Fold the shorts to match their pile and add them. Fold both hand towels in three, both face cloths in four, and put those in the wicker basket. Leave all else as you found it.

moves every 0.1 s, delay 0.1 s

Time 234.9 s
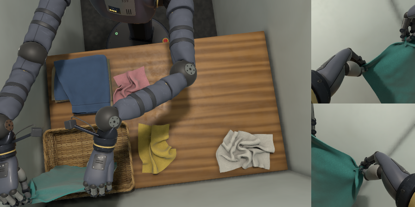C584 R405674198512572432513431429000t520549621i524561627m506555627r488548621l472551609e390700314 L454673204481571432505570572000t516460625i522446627m504453626r487453621l472451609e525693295

Re490493504
Re491493504
R498501498 L503502498
R499503495499500500500e499496501 L503504495499500500500
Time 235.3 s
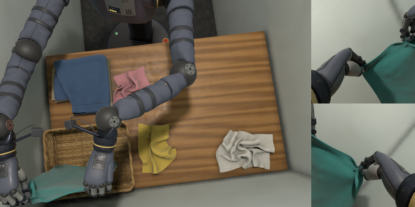C584 R405673198512572432513431429000t520549621i524561627m506555627r488548621l472551609e386697316 L454673204481571432505570572000t516460625i522446627m504453626r487453621l472451609e525693295

R500507491499500499500 L504507490
R500509488498500499500 L505509487498500500500
R500510487497500500500 L504510486
R500509487497501500500 L504510486498499500500
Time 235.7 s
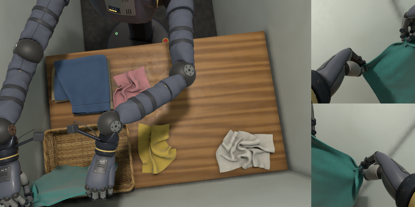C584 R406676194513570430513429431000t520549621i524561627m506555627r488548621l472551609e388696315 L455676200481569431506571570000t517460625i522446627m504453626r487453621l472451609e525694295

R500509486498501500500 L503510486497499500500
R500508486498500500500 L504510487
R501507489498500500500 L504508488498500501500
R501507494498501500500 L504506491
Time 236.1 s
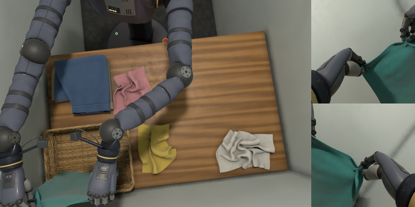C584 R406680188513568428513427433000t520549621i524561627m506555627r488548621l472551609e397692314 L455680194481567428505573568000t517460625i522446627m504453626r487453621l472451609e523697294

R499504497e506497501 L503504495
Re505496502
hold
hold
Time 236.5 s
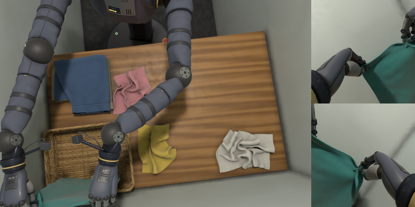C584 R406682187513567427512426434000t520549621i524561627m506555627r488548621l472551609e401689314 L455682192481566428505574567000t517460625i522446627m504453626r487453621l472451609e522698294

hold
hold
hold
hold
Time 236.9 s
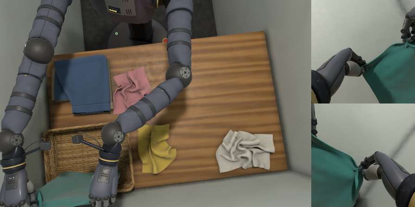C584 R407682187513567427512426434000t520549621i524561627m506555627r488548621l472551609e401689314 L456682192481566428505574567000t517460625i522446627m504453626r487453621l472451609e522698294

hold
hold
hold
hold
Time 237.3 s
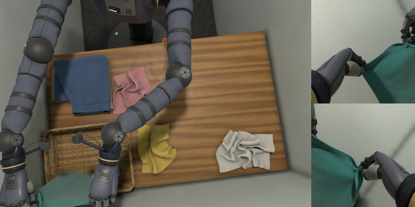C584 R407682187513567427512426434000t520549621i524561627m506555627r488548621l472551609e401689314 L456682192481566428505574567000t517460625i522446627m504453626r487453621l472451609e522698294

hold
hold
hold
hold
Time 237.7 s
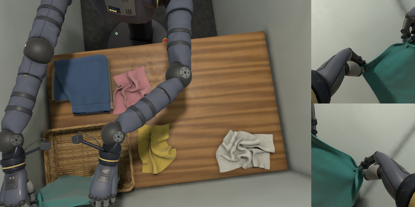C584 R407682187513567427512426434000t520549621i524561627m506555627r488548621l472551609e401689314 L456682192481566428505574567000t517460625i522446627m504453626r487453621l472451609e522698294

hold
hold
hold
hold
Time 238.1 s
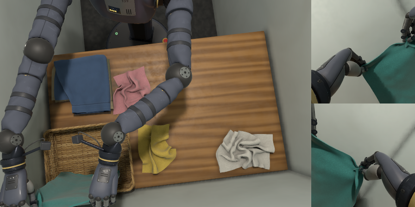C584 R407682187513567427512426434000t520549621i524561627m506555627r488548621l472551609e401689314 L456682192481566428505574567000t517460625i522446627m504453626r487453621l472451609e522698294

hold
hold
hold
hold
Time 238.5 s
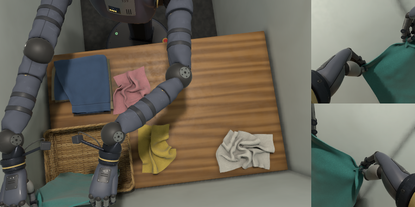C584 R407682187513567427512426434000t520549621i524561627m506555627r488548621l472551609e401689314 L456682192481566428505574567000t517460625i522446627m504453626r487453621l472451609e522698294

hold
hold
hold
hold
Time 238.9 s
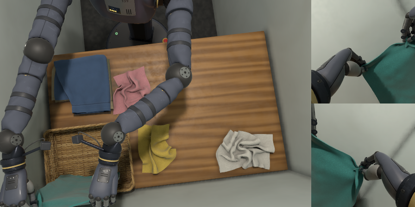C584 R407682187513567427512426434000t520549621i524561627m506555627r488548621l472551609e401689314 L456682192481566428505574567000t517460625i522446627m504453626r487453621l472451609e522698294

hold
hold
hold
hold
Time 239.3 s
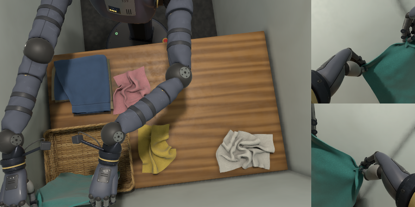C584 R407682187513567427512426434000t520549621i524561627m506555627r488548621l472551609e401689314 L456682192481566428505574567000t517460625i522446627m504453626r487453621l472451609e522698294

hold
hold
hold
hold
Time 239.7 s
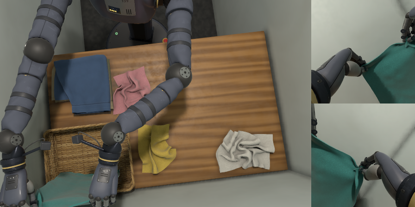C584 R407682187513567427512426434000t520549621i524561627m506555627r488548621l472551609e401689314 L456682192481566428505574567000t517460625i522446627m504453626r487453621l472451609e522698294

hold
hold
hold
hold
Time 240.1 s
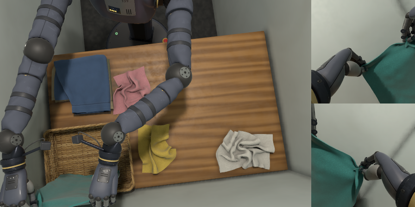C584 R407682187513567427512426434000t520549621i524561627m506555627r488548621l472551609e401689314 L456682192481566428505574567000t517460625i522446627m504453626r487453621l472451609e522698294

hold
hold
hold
hold
